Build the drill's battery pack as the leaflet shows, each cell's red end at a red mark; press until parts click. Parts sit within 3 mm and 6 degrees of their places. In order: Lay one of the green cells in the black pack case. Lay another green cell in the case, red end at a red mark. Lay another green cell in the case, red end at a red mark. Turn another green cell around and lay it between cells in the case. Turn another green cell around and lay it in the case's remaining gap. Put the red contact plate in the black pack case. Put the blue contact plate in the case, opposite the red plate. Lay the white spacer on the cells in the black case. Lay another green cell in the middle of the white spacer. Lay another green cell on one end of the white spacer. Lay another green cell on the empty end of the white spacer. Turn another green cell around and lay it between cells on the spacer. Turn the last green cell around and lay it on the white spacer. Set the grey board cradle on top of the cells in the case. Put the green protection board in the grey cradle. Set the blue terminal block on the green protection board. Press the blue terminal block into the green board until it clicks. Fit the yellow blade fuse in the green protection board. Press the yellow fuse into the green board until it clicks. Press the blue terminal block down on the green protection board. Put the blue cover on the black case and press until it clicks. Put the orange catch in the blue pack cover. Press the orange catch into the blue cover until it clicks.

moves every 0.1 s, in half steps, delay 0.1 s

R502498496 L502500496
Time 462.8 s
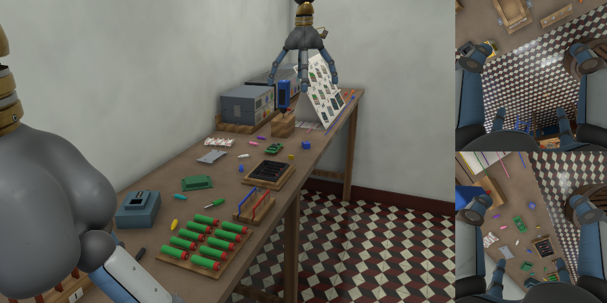C523 R562565554500600500487500401196t500390679i609500679m500609679r391500679e661462540 L467560291500600500513500599196t500610679i610500679m500390679r390500679e545483360

Le504512491
L501498497e516534479
R502496499 Le523546471
Le523546468
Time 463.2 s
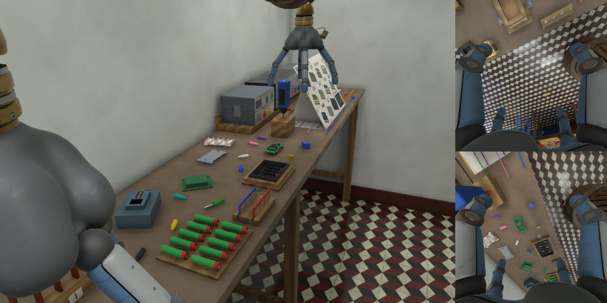C523 R562565554500600500487500401196t500390679i609500679m500609679r391500679e661462540 L467560291500600499513501599196t500610679i610500679m500390679r390500679e547487358

Le522544467
Le521542465
Le520538463
Le519534461
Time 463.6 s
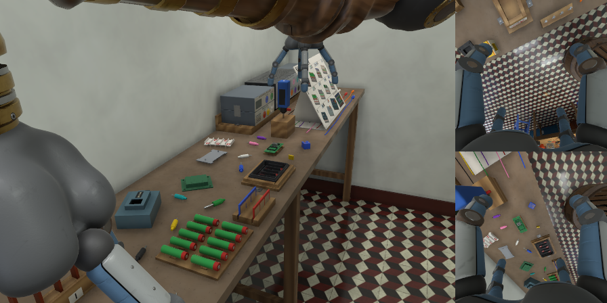C523 R562565554500600500487500401196t500390679i609500679m500609679r391500679e661462540 L467560291500600499513501599196t500610679i610500679m500390679r390500679e552497351

Le518530460
Le518528460
Le516526459
Le514524460
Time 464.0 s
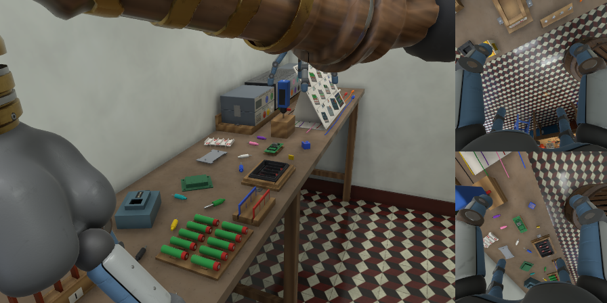C523 R562565554500600500487500401196t500390679i609500679m500609679r391500679e661462540 L467560291501600499513501599196t500610679i610500679m500390679r390500679e556504342

Le512520461
Le512518461
Le512516461
Le510514462
